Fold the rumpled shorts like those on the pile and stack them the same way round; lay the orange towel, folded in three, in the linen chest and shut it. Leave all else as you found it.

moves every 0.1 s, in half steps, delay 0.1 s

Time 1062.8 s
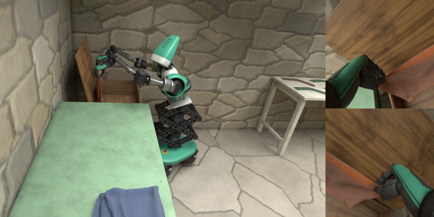C528 R373703796487599497403487481001t517533624i521549625m506549626r488547621l472549609e461698849 L385703735486599497597514519000t516465625i522450626m503453625r488453622l472451610e477670682

R523548506501500494500 L525548504501500494500
R535542508501500492500e520512528 L533540506501500494500
R543532509501500492500 L540534508503500493500
R549524510501500492500 L547524508501500492500
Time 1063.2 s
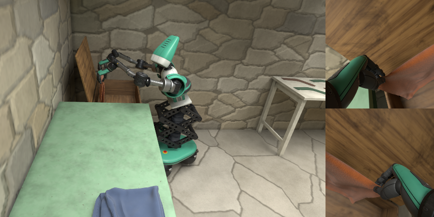C528 R378712797491600498402491480001t517533624i521549625m506549626r488547621l472549609e464701852 L390712736490600498598510519000t516465625i522450626m503453625r488453622l472451610e477672679

R551518510501500494500 L551518510501500492500
R553514509501500494500 L553514509501500492500
R554512511501500492500 L554512511500500493500e509494484
R552510512501500492500 L554512511501500492500e510492483
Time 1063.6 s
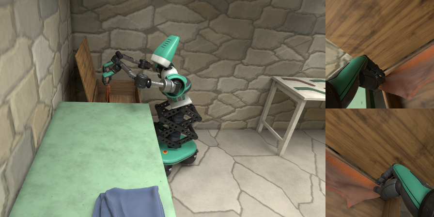C528 R391716799496600499402496481001t517533624i521549625m506549625r488547621l472549609e471702861 L403716738496600499598504519000t516465625i522450626m503453625r488453622l472451610e479673674

R552510512501500492500 L554512511501500492500
R554512511502500489500 L553512509501500492500
R553512509502500489500 L551512510502500489500
R550516509502500489500 L550518509502500489500
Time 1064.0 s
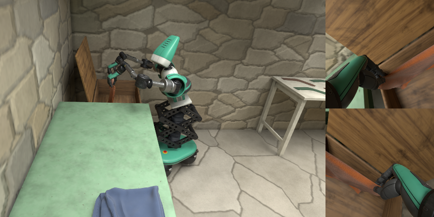C528 R401719801502600500402502481001t517533624i521549625m506549625r488547621l472549609e475702865 L413719741501600500598499519000t516465625i522450625m503453625r488453622l472451610e480673671

R547522511502500489500 L549524510500500490500
R544530511502500489500 L543530509502500489500
R540536508501500492500 L540536508502500489500e501508494
R539540507501500492500 L537538508501500492500
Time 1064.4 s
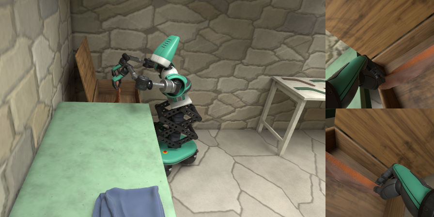C528 R411725803509600502402509481001t517533625i521549625m506549625r488547621l472549609e481701870 L423725743509600502598491519000t516465625i522450625m503453625r488453622l472451610e481675669

R537540508503500490500 L536540506501500492500
R535540508501500492500 L536542506501500492500
R535542508501500492500 L533544506501502492500
R535544508501500492500 L533544506501502492500
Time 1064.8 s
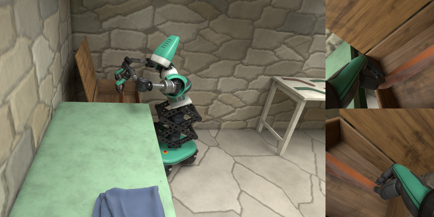C528 R419734805515599503403515481001t517533625i521549625m506549625r488547621l472549609e487701874 L432734744515599503597485519000t516465625i522450625m503454625r488453622l472451610e481678668

R533544506500500493500 L533544506501500492500
R533544506500500493500 L532544507503500493500i496523488e499514498
R532544507503500493500 L532544507503500493500
R532544507503500493500 L531544505500500493500
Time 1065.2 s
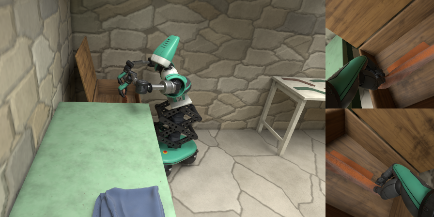C528 R427744806520598504404521481001t517533625i521549625m506549625r488547621l472549609e492699877 L439744746520598504596479519000t516465625i522450625m503454625r488453622l472451610e480682667

R531544505500500493500 L531546505500500493500
R532544507501500494500 L532546507501500494500
R532544507501500494500 L532542507501500494500
R526534506501500494500 L528534505501500494500
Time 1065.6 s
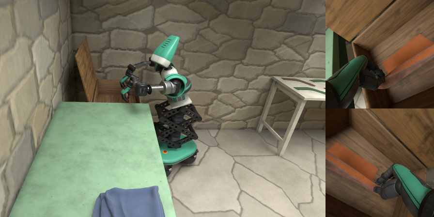C528 R434753808525597505405525481001t517533625i521549625m506549625r488547621l472549609e496698878 L446754747525597505595475519000t516465625i522450625m503454625r488453622l472451610e480687667

R519524503 L519524503
R511512502 L511512502
hold
hold
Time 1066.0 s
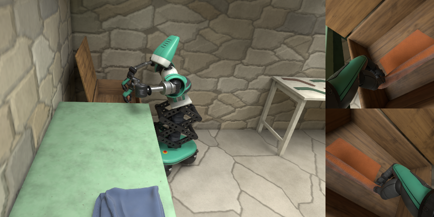C528 R437758809526596505406527481001t517533625i521549625m506549625r488547621l472549609e498697880 L449758748526596505594473519000t516465625i522450625m503454625r488453622l472451610e480690667

hold
hold
hold
hold
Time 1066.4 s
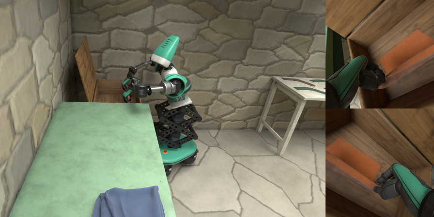C528 R437758809527596505406527481001t517533625i521549625m506549625r488547621l472549609e498697880 L449758748527596505594473519000t516465625i522450625m503454625r488453622l472451610e480690667

hold
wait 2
R507500500500500497500 L510500500502500499500
R516502501502498496500 L518502502502498496500e502496499
R522510499503496493500 L527510503501496492500
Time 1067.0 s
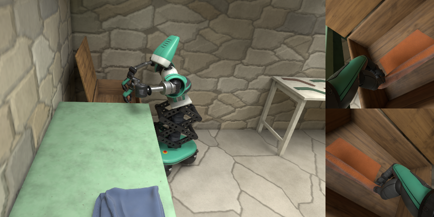C528 R438758809527596505406528481001t517533625i521549625m506549625r488547621l472549609e498697880 L450758748527596505594473519000t516465625i522450625m503454625r488453622l472451610e480690667

R520518498502496489500 L529520504502496489500
R502528496500496490500 L512528499503496490500
R479530495501496494500 L487530495503496493500
R465522492502498496500 L471522493
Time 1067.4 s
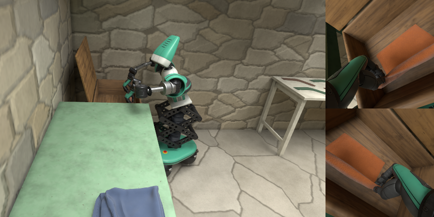C528 R441762808533594507408534479001t517533625i521548625m506549625r488547621l472549609e497698879 L455762748533594508592466521000t516465625i522450625m503454625r488453622l472451610e480692667

R460514492e467524481 L463514492
R457510491500498500500e469522480 L458508493500500497500
R457510491499498498500 L459510490
R460514492500500497500 L460514492
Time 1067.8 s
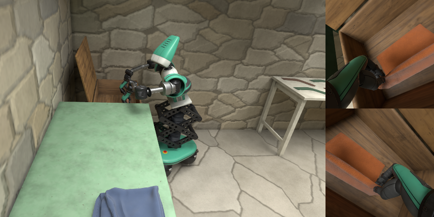C528 R433766807535593509409536478001t517533625i521548625m506549625r488547621l472549609e491705875 L447766747535593509591464522000t516465625i522450625m503454625r488453622l472451610e480695668

R460518492 L460518492500498500500
R463522492 L463522492e495506511
R463524492500500500500 L463524492502500499500e495506513
R465524492 L463524492
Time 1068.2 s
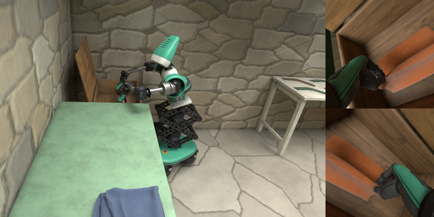C528 R424770805536593509410537478001t517533625i521548625m506549625r488547621l472549609e485710870 L439770745536593509590463522000t516465625i522450625m503454625r488453622l472451610e479696670

R465526492502500499500 L465528492500500497500
R465530492500500497500 L468530493
R468530493500500497500 L467530494500500497500
R471530493 L468530493
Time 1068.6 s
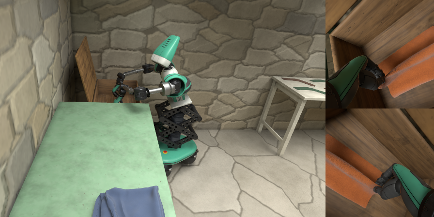C528 R416776803538592509411539478001t517533625i521548625m506549625r488547621l472549609e480715864 L431776743538592509589461522000t516465625i522450625m503454625r488453622l472451610e478699673

R471530493502500499500 L472530495502500499500
R477526494 L479526495
R485520496502500499500 L485520496499500498500
R493510500
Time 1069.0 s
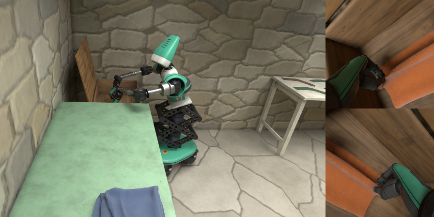C528 R410782802540591510411541478001t517533625i521548625m506549625r488547621l472549609e476719859 L425783742539591510589459521000t516465625i522451625m503454625r488453622l472451610e477703676

L497502500500500500500
hold
hold
hold
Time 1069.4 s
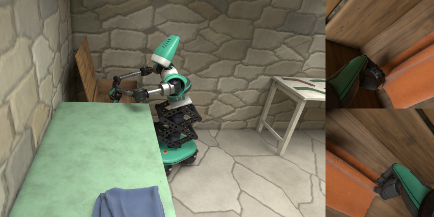C528 R409784802540591510411541479001t517533625i521548625m506549625r488547621l472549609e475720858 L424784742540591510589459521000t516465625i522451625m503454625r488453622l472451610e477704678

R496504498 L497504500
R492510499499500498500 L492510499
R488516496 L488516496502500499500
R483520497 L483520497500500497500
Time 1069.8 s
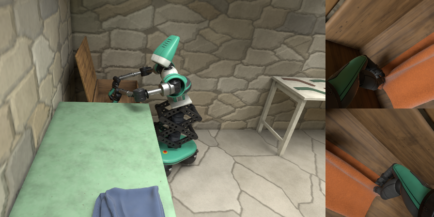C528 R408785802541591510412542478001t517533625i521548625m506549625r488547621l472549609e475720857 L422786742540591510589459521000t516465625i522451625m503454625r488453622l472451610e477705678

R482524495500502497500 L483524497500500497500
R485524496 L483524497
R487524495 L485524496502500499500
R486524498499500498500 L486526498e497508519
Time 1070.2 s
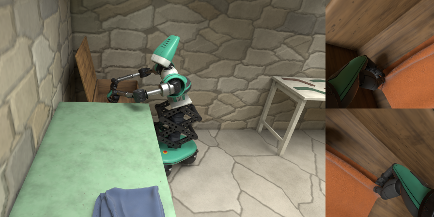C528 R404791801542590510412543479001t517533625i521548625m506549625r488547621l472549609e473723852 L419791741542590510588457521000t516465625i522451625m503454625r488453622l472451610e476708682

R489526498500500497500 L487526499500500497500e496510522
R489526498 L486524498
R492522499502502499500 L492522499500500497500
R496514498 L494516499
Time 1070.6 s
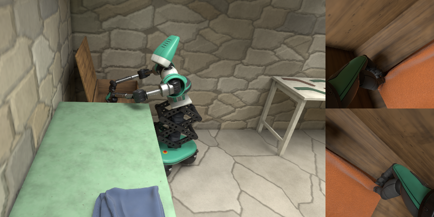C528 R402797800544589510413545480001t517533625i521548625m506549625r488547621l472549609e470725847 L416797741544589511587455521000t516465625i522451625m503454625r488453622l472451610e476712687

R499508498500500500500 L499508498
R500504500
hold
hold
R500500500t503537483i498482491m499491495r500502501l500502500 L494500499t504463481i497520490m501507495r499498500l500498500
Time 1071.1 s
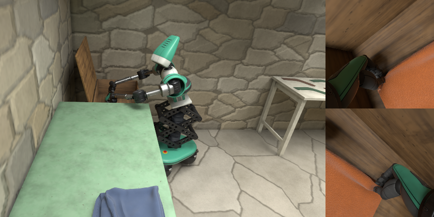C528 R401798800544589510413545480001t517533625i521548625m506549625r488547621l472549609e470726847 L416798740544589511587455521000t516465625i522451625m503454625r488453622l472451610e476712687

R497500500t500520493i499497498m499503499r499511501l498509501 L490498497t501481492i499500499m501494499r500492500l498491501
R494498499t498498499i500516501m499519502r499524502l499520501 L490498500t500504499i500486501m500484501r499481502l499480501
R494496499t498489500i500521500m501521500r499522500l500521500 L492498499t500514500i499484500m501475503r500481500l500479500
R496494501t498485500i500521499m500518499r501515499 L492496499t499519501i499481499m502481500r500484500
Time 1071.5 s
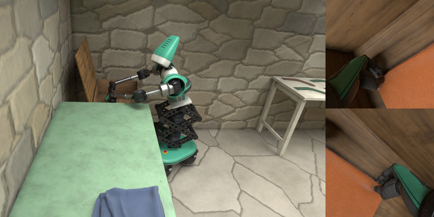C528 R401798800544589510413545480009t517535624i521557626m504560627r486563623l471562610e470726846 L414798740544589511587455521005t516463623i521443626m503443625r487441623l470438611e476713689

R497494500i500513499m500509498l501508499 L493494497t499513501i500487499m501488499r501492499l501492499
R496494498t500495500i500504500m500502500l501503500 L494494499t500504500i500494500m501497499r500495500l501497499
R493494497t500499500 L494494499
R492492499t500501500i500498500 L493492500t500499500i500501500
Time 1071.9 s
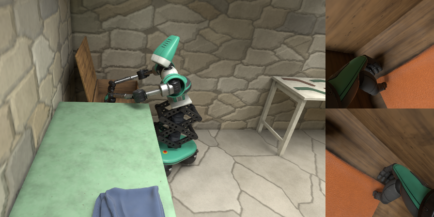C528 R399797800544589510413545480036t515521624i521573625m504572625r488572622l472574609e469725845 L412797740544589511587455521036t515478624i521428626m504428625r487429622l472426609e476712690

R492488499i500499500 L492490499
R489482498 L488482496
R486478498 L486478498
R490484497 L492484499
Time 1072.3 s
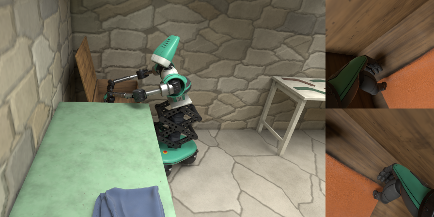C528 R397794800544589510413545480035t515522624i521572625m504572626r488572622l472574610e468725844 L410794739544589511587455521035t515478624i521429625m504428625r487428622l472426609e475712691

hold
hold
hold
R498488501 L499488498500502503500
R496474501499500506500 L497474500499502506500
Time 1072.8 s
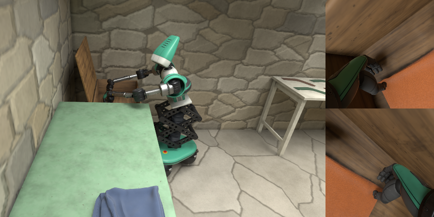C528 R396793799544589510413545480035t515522624i521572625m504572626r488572622l472574610e467724844 L409793739544589511587455521035t515478624i521429625m504428625r487428622l472426609e475711691

R493458500500500510500e501482519 L497458500499502508500
R493450500498500511500e502478523 L498448501497502510500
R496444501496500512500 L500442500496500512500e498460472
R503444500496502512500 L504442502498500514500
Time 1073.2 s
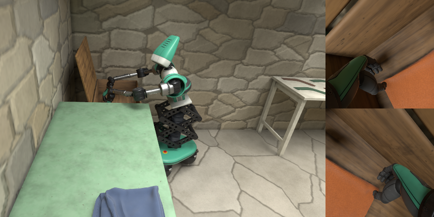C528 R395784799538592509410538479035t515522624i521572625m504572626r488572622l472574610e468720849 L408784739538592508590461520035t515478624i521429625m504428625r487428622l472426609e474704685

R508442501498502514500 L507442500498502514500
R511444502498500514500 L511444502498502514500
R515446504498500514500 L514444502496500512500
R518448505496500512500 L517448503496500512500
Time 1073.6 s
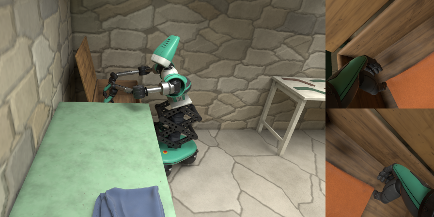C528 R396773799529596507407529479035t515522624i521572625m504572626r488572622l472574610e471717854 L409773739528596507594471520035t515478624i521429625m504428625r487428622l472426609e475699679

R517458503497500510500 L515458504498500511500e505470482
R514472502497500507500 L512472504497500507500
R508486501 L506486501
R503496500 L503496500500502500500
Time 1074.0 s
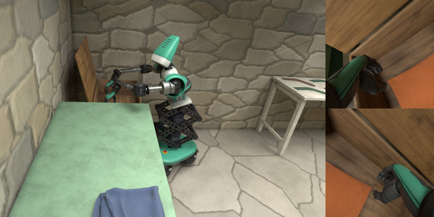C528 R399764800520598505404521479035t515522624i521572625m504572626r488572622l472574610e475714861 L412764740520598504596479521035t515478624i521429625m504428625r487428622l472426609e476692676

hold
hold
R500482500500500503500t500497500i500503500m500503499r500503500l500504500 L503480500500500503500t500503500i500497500m500497500r500497500l500497500
R500462500499502506500t500491500i500509500m500509499r500509500l500509500 L506458501t500508500i500491500m500492500r500491500l500491500
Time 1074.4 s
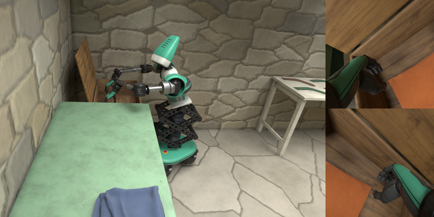C528 R399764800521598505405521479035t515522624i521572625m504572626r488572622l472574610e475714861 L412764740521598504596479520035t515478624i521429625m504428625r487428622l472426609e476693675

R502440499499502508500t500486500i500514500m500514500r500513500l500514500 L509434499499502506500t500514500i500486500m500487500r500487500l500486500
R502426496498500511500t500483500i500517500m500517500r500515500l500516498 L515420497499504508500t500517500i500484500m500484500r501485500l500485499
R501418492498500511500r500512500 L521414495500504510500t500513500i500488500m500488500r500487499e514454475
R500416490496502512500 L521414492499504508500m500493500
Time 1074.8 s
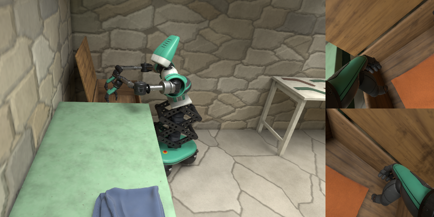C528 R399752800515599503403515479061t515509624i521585625m504585625r488585622l472589609e476711863 L414751740516599503597484519060t515491625i521415626m504415625r487416622l472412609e478687672

R501414487496502512500m500502500 L525414490497504510500l500498499
R500414486498502514500 L526418489498504511500r500499500
R499412481497500517500e488476496 L530422484498506511500
R499414478497500517500e487476495 L534426479500506510500e530464467
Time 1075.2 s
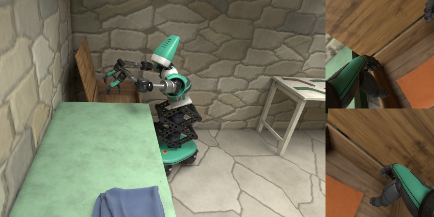C528 R398731796503600501402503481074t515502624i521592625m504592625r488592622l472593608e474705863 L419731737507600502599493516074t515498624i521409625m504409625r487407621l473409609e483677664

R497416475495500518500 L538432471500508510500
R495418469497500519500 L542438459499508508500
R495426465497500519500 L545446449499508508500
R495432462495500518500 L546450443499508508500
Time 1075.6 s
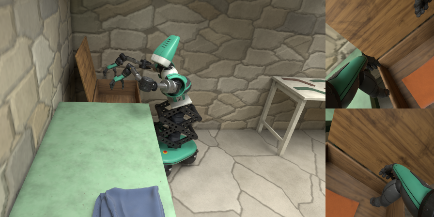C528 R397715791491600498402491481074t515502624i521592625m504592625r488592622l472593608e471703861 L426718731500600501599500511075t515498624i521409625m504409625r487407621l473410609e490672656

R494438460497500517500 L547454438499508508500
R493440459497500517500 L547458435499506508500e573496444
R492444457497500517500 L549464434500506507500
R491446455497500517500 L549468434499506506500
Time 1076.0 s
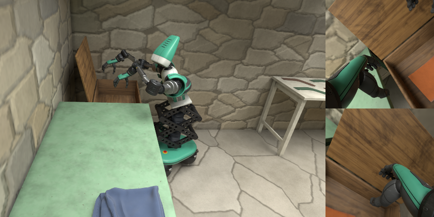C528 R395701783478597496404478481074t515502624i521592625m504592625r488592622l472593608e466701855 L436708718493600500600507505075t515498624i521409625m504409625r487407621l473410609e505671644

R488450455497500517500 L551474433497508507500
R487452453495500518500 L552476432499508508500
R484456450495500521500e480486468 L554480431500506507500
R482458449496500522500 L556484429500506507500
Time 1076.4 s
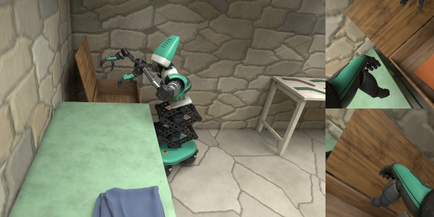C528 R392690773466594493408465482074t515502624i521592625m504592625r488592622l472593608e460698847 L447702703487599500599513500075t515498624i521409625m504409625r487407621l473410609e524676633

R478462447496500522500 L556488429500506507500
R477470446495500521500 L553490433499506506500
R478478454495500518500 L543494446499504506500
R483486468496500512500 L530496459
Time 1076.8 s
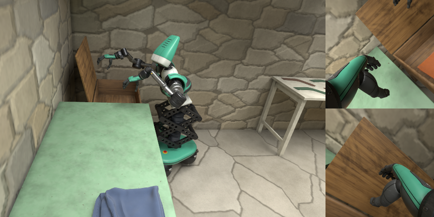C528 R387682761452587491415451483074t515502624i521592625m504592625r488592622l472593608e456696839 L459699688481598501598519495075t515498624i521409625m504409625r487407621l473410609e549685629

R491492484 L514498478500502500500
R498498497500500503500
L500500500
hold
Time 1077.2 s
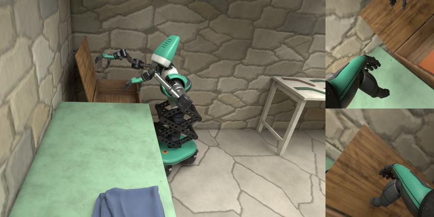C528 R384680757447584490418446484074t515502624i521592625m504592625r488592622l472593608e455696836 L462699683479598502598521494075t515498624i521409625m504409625r487407621l473410609e558688630

hold
hold
R500492500 L503494500
R503480500e502500489 L503482500500500503500e503486500
R506464501e509494481 L504468502e511464502
